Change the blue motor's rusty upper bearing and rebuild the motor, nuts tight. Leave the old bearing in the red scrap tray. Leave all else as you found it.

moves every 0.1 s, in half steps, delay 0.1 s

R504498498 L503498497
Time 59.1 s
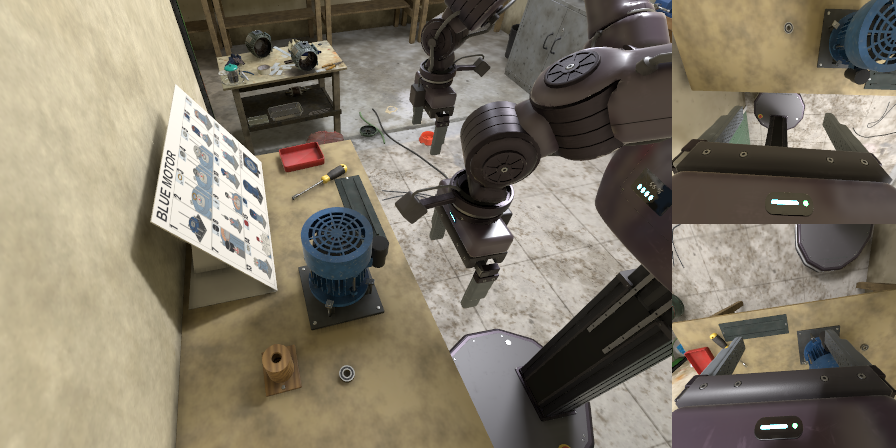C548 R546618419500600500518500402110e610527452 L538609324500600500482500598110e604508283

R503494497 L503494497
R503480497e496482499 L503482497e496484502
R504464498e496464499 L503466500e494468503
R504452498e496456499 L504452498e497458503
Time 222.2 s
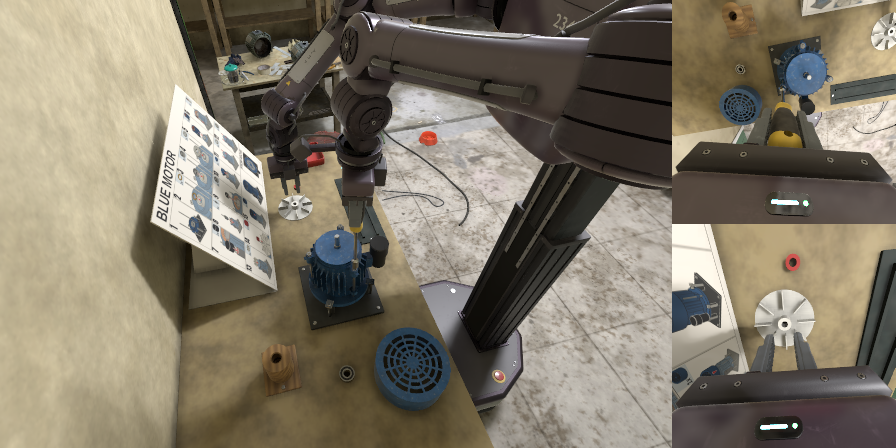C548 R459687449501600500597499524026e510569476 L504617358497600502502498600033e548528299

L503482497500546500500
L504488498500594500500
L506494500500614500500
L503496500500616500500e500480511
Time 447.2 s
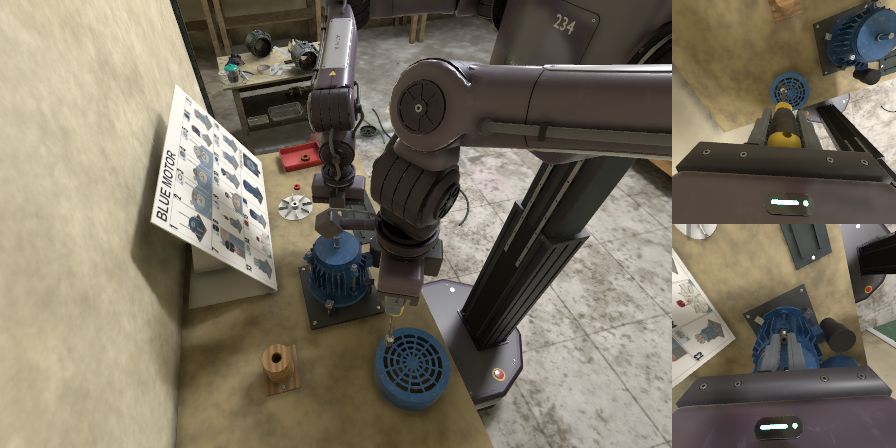C548 R497656388500600501599500489009e504560456 L516612313501600501518499598032e580521280

hold
R503500506
hold
hold
hold
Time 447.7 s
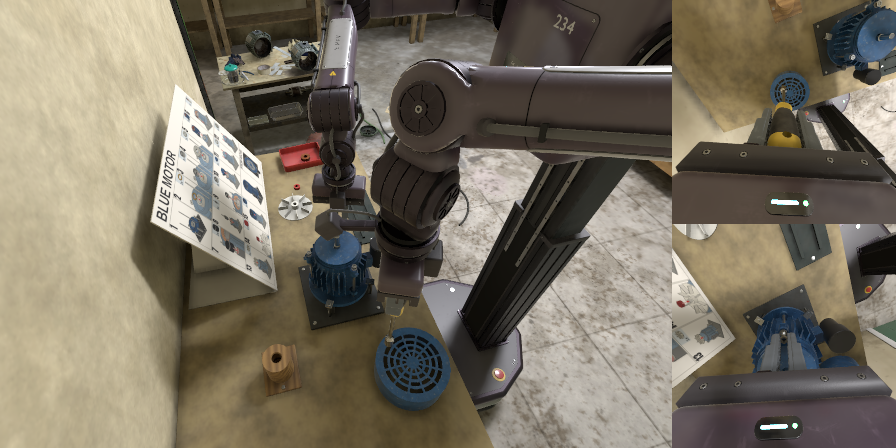C548 R497656389500600501599500489009e504560457 L516612313501600501518499598032e580521280

R500504503
R500510503
R503512503
R503512503
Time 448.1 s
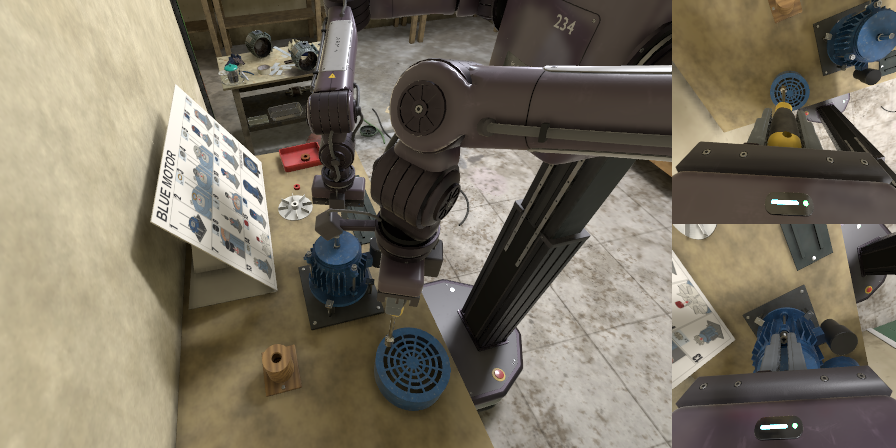C548 R497657389500600501599500489009e504560456 L517612313501600501518499598032e580521280

hold
hold
hold
R503498503499500501513 L499496516500498500500
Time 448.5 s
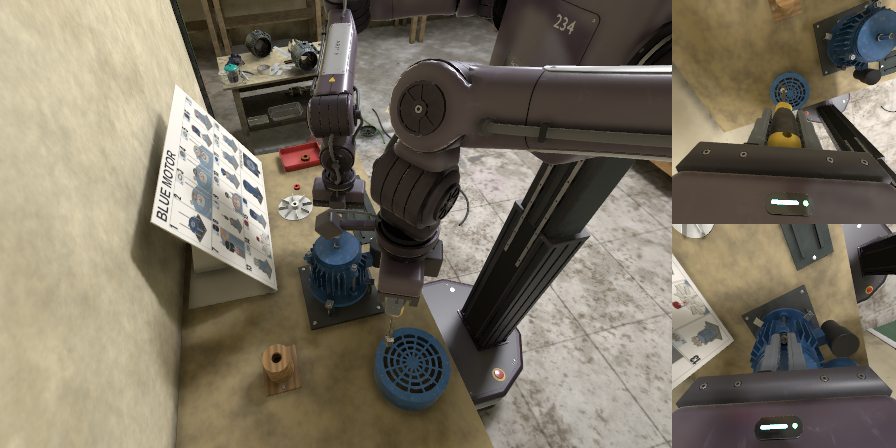C548 R497659389500600501599500490009e504561456 L517612313501600501518499598032e580521280

L492496534500494500500
R502488504 L485496563499490501500
R499476507500500500517 L478496587499486501500e440486540
R491466521500498500500 L472494605500484500500e428484553
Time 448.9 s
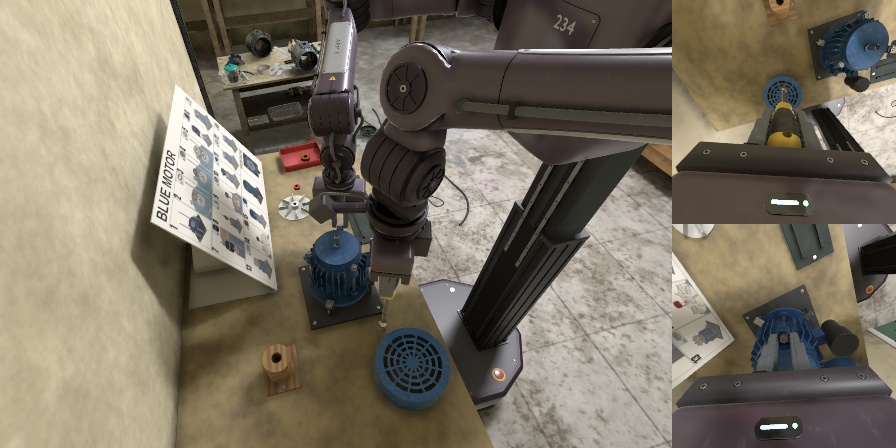C548 R497657389500600500599500490023e504561457 L514611322500600501512499599032e575520282

R478470540500494500500 L469494617501482501500e422492562
R464494565500490500500 L467494620501480501500e424498569
R453522582499486499500 L469496614501480501500e430502571
R447546588500486500500 L476508593501484501500e442508561
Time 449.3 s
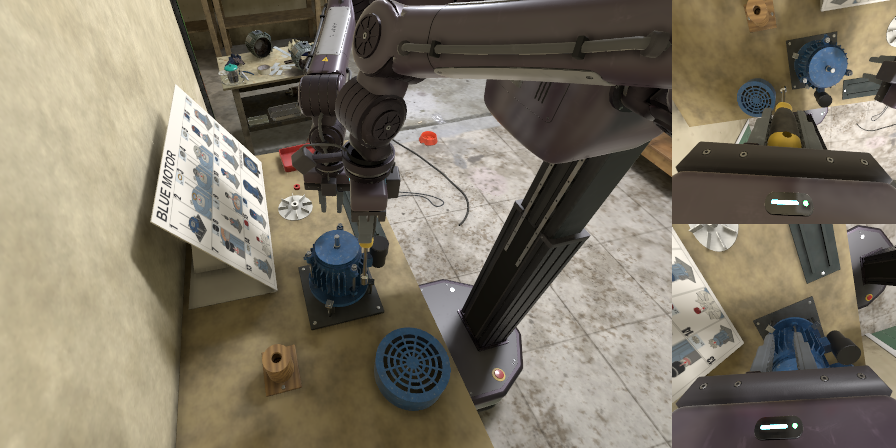C548 R492653397500600500600500494026e504557464 L507611344500600501500499600032e559517295

R449558586500486500500 L485520563500490503500
R451564583500486500500 L494526530
R451564581501486501500 L499524507500498500500
R453564579501486501500 L504514498
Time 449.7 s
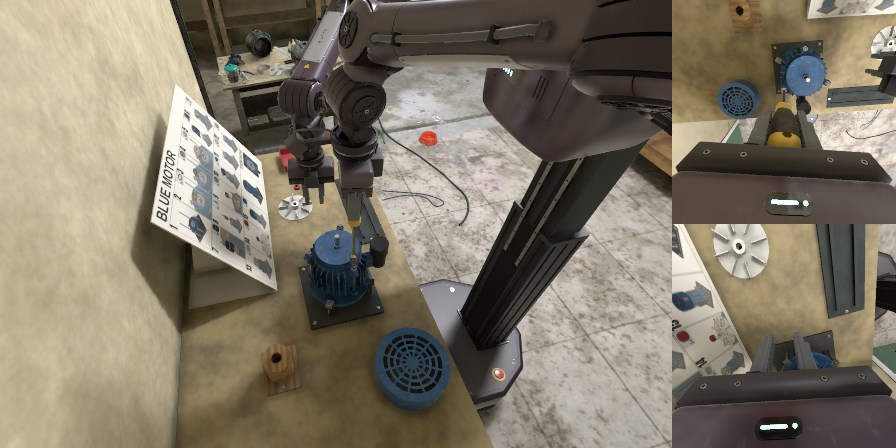C548 R478667418501600500600499506026e507560475 L503615359499600501491499600032e550519305

R451564581499486501500
R450564585499486501500e504522501 L504498498
R451562583500488503500e500524489
R455554573500488503500
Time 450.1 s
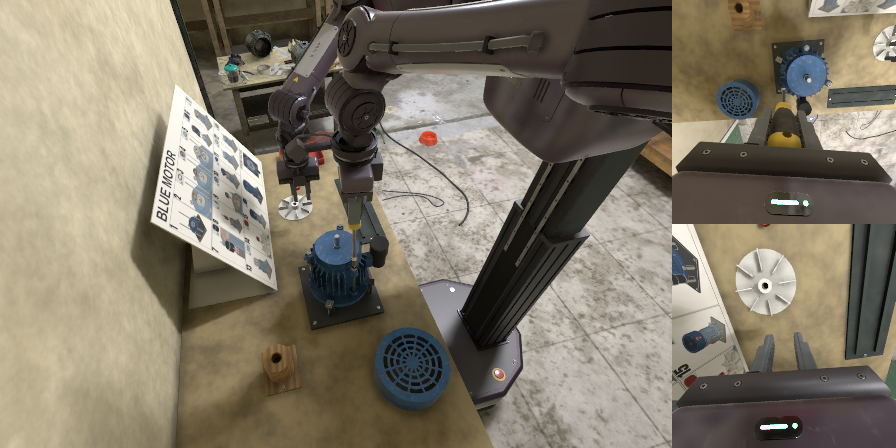C548 R469681434501600500599499515026e509565478 L503617359499600501491499600032e549521305

R465548563500490500500
R474532542500492500500
R485518524
R496506510500498503500
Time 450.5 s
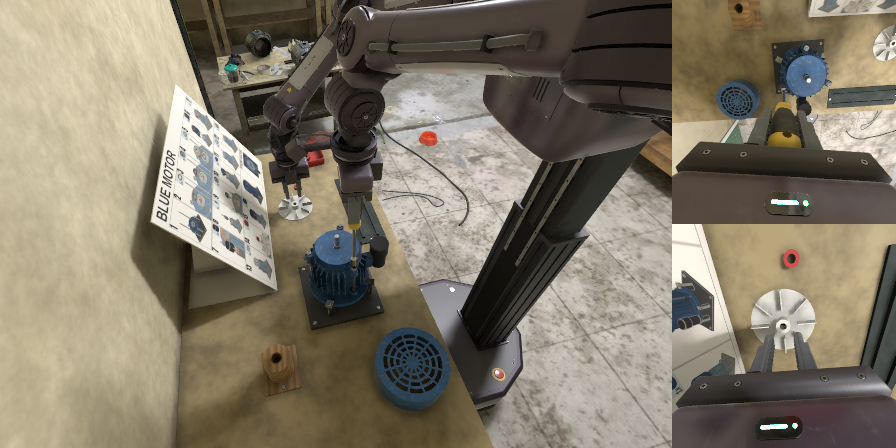C548 R459692449501600500597499523026e510571475 L503617359499600500491500600032e549521305

hold
hold
hold
hold
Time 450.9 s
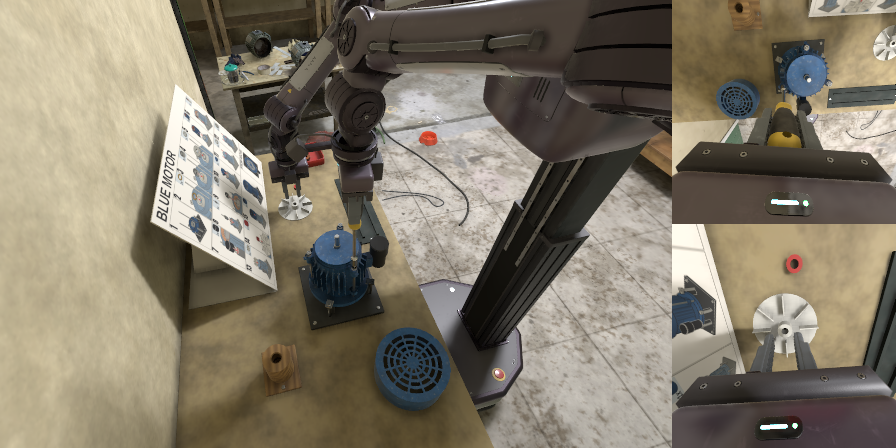C548 R459692450500600500597500524026e510572475 L503617359499600500491500600032e549521305

hold
R504498496 L503500497
R505496494 L504500496
R504496496 L504498496
hold
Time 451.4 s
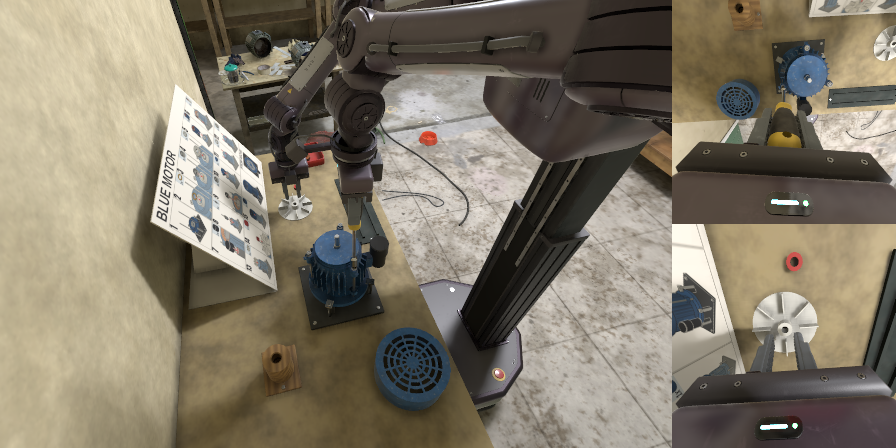C548 R459692449500600500597500524026e510572475 L503617359499600500491500600032e549521305

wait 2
L503498497
L504500496500498500500
L504506496
L504512498
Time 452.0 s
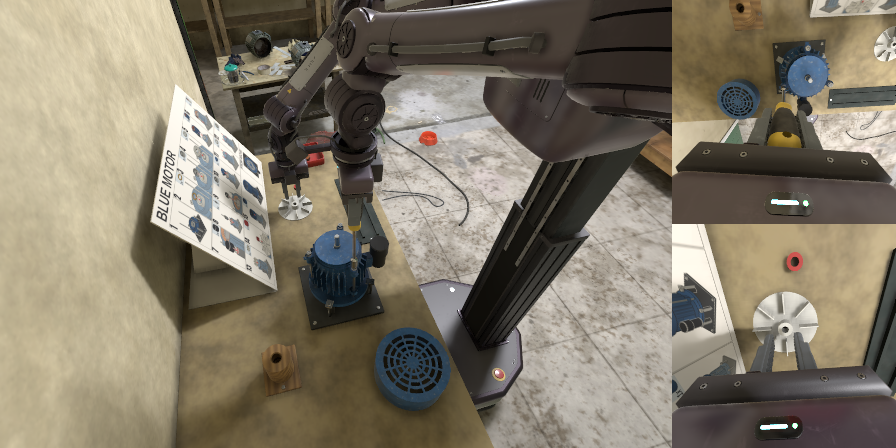C548 R459692449500600500597500524026e510572475 L503617358500600500490500600032e549521305

L503510500
hold
L504506498
hold
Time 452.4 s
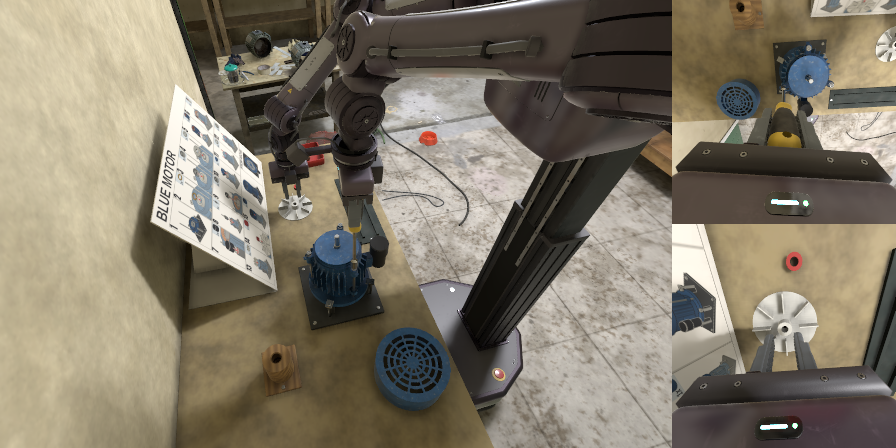C548 R459692449500600500597500524026e510572475 L503618358499600500490500600032e549521305

L504506498501508501500
L503504500501550501500
L503504500500594500500e502480516
L504504501500614500500
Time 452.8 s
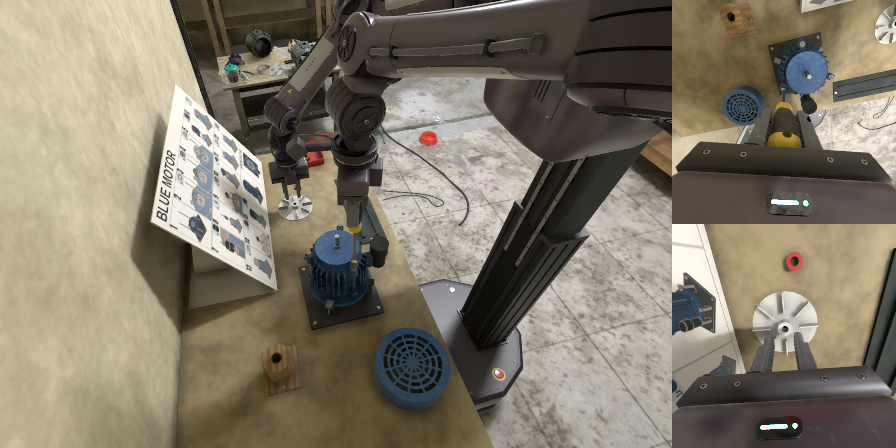C548 R459692449500600500597500524026e510572475 L503618359500600501516499599032e549521305

L506504503499618501500e503476520
L507504501499620501500
L507504501500620500500e504474525
L506504500500620500500
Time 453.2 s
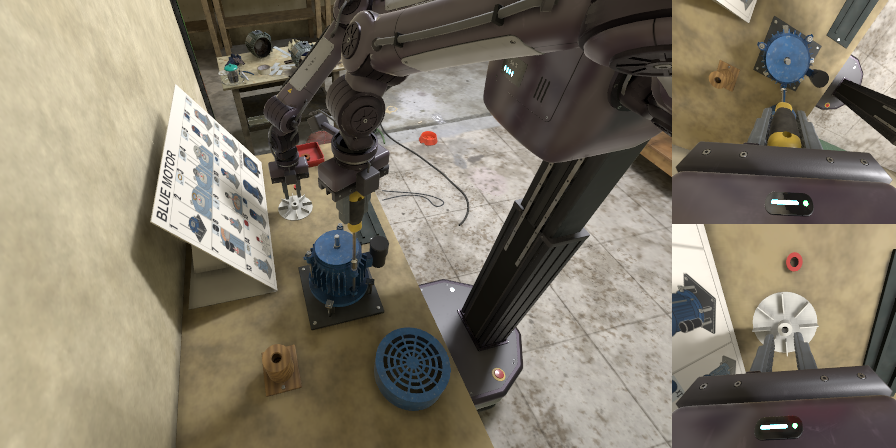C548 R459692449500600500597500524026e510572475 L503618359500600501580500560032e550515309

L506504500500620500500
L506504497500618500500e500488514
L507504496501620501500e497500503
L507504493501620501500e497504500
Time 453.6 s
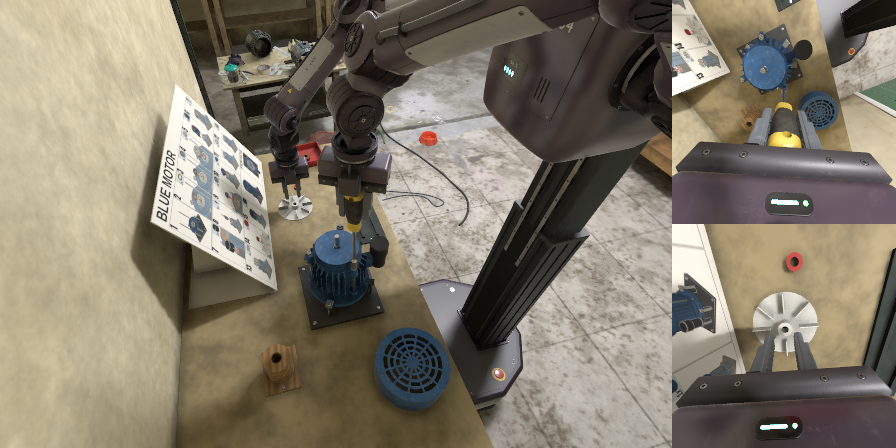C548 R459692449500600500597500524026e510572475 L504618360501600500593499464032e552510313

L507504493501618501500e496506499
L507504493500618500500e497504500
L505504494499620501500e496502504
L505504494499620501500e496504504
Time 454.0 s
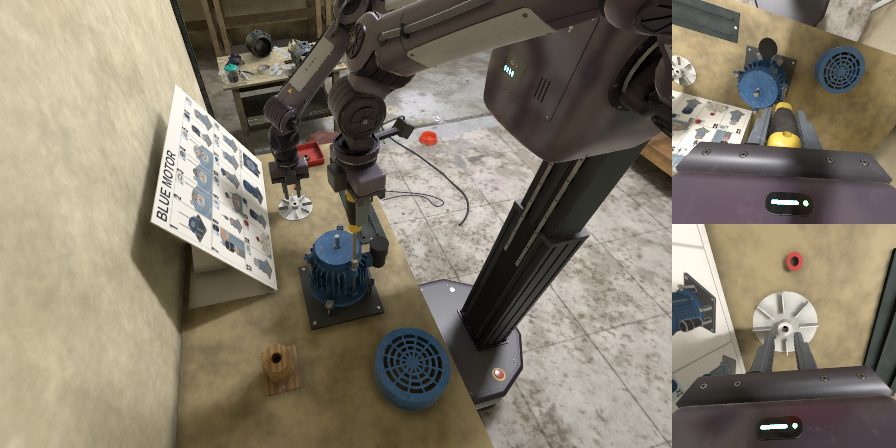C548 R459692449500600500597500524026e510572475 L505618359501600500531500405032e552510313

L504504496499618501500e494504503
L503504494500618500500e494504503
L501504496500620500500e494504503
L500504497500620500500e496502504
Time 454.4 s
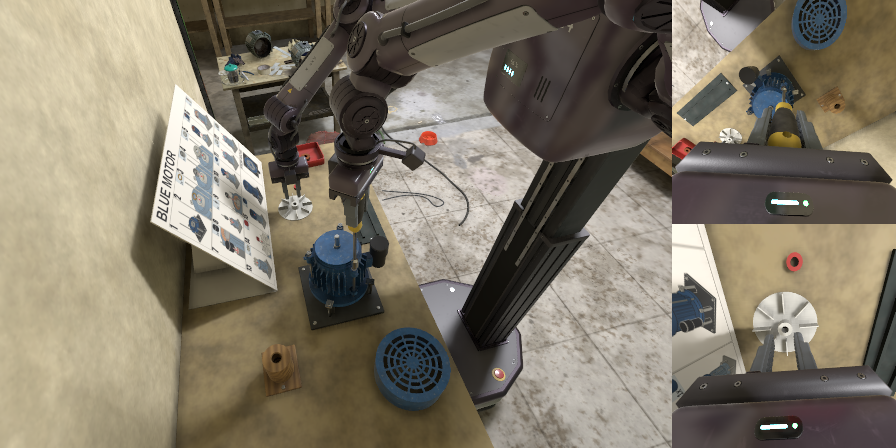C548 R459692449500600500597500524026e510572475 L505618358501600499445500416032e552510313

L500504497500620500500e494506503
L499504499501620501500
L497504497501620501500e499498507
L496504499501618501500e496500507
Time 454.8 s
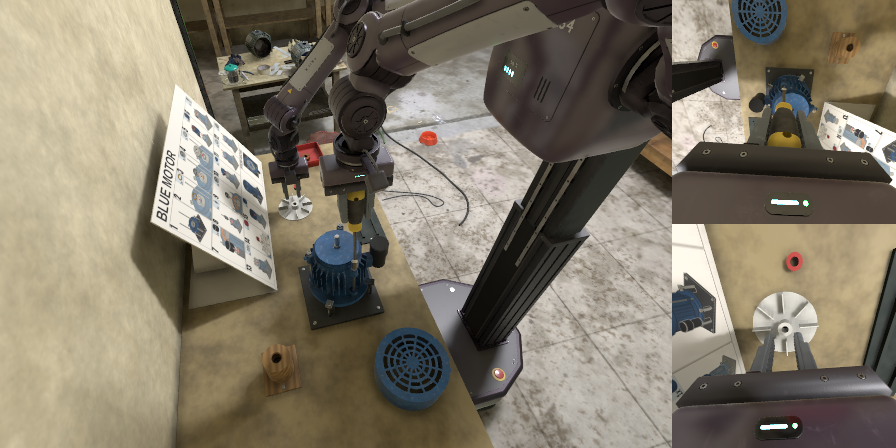C548 R459692449500600500597500524026e510572475 L504618358500600499400500491032e552509314

L496504499501618501500
L497504500501620501500
L499502499501612501500
L501502499500570503500
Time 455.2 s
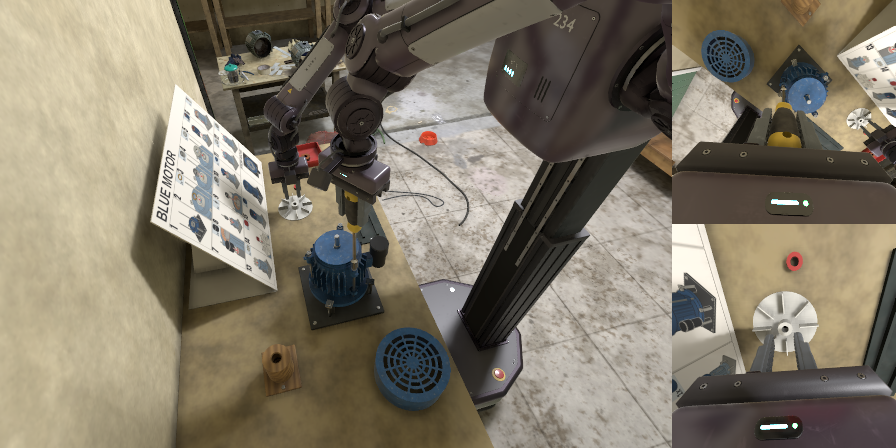C548 R459692449500600500597500524026e510572475 L503618358500600500430500571032e553506317

L501502499
hold
hold
L500498497
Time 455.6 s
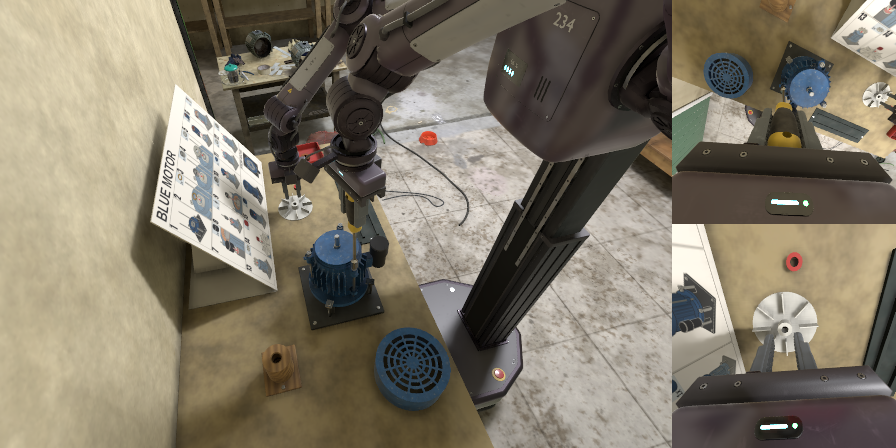C548 R459692449500600500597500524026e510572475 L503618358500600500446500584032e554504319

L500494497500494503500
L503492497499456501500
L506492497499414501500e489526473
L506494497500394500500e485540464
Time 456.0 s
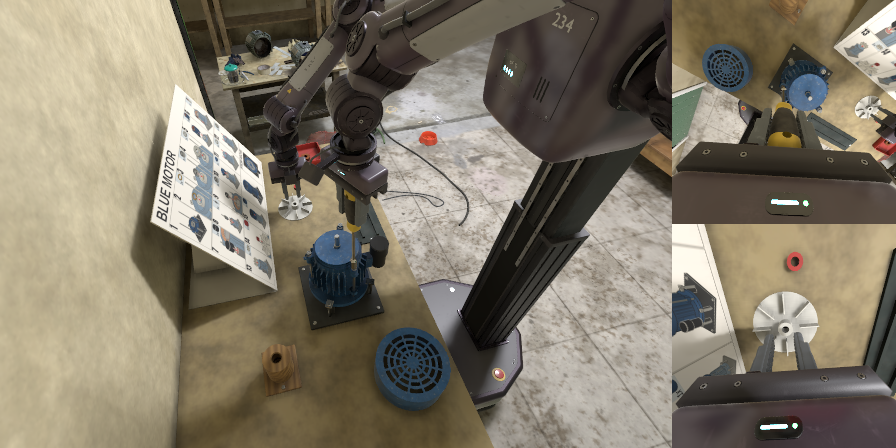C548 R459692449500600500597500524026e510572475 L503617358500600499428500569032e554505318

L507496496500390500500
L508498497500392500500
L508500500500392500500
L507500501500392500500
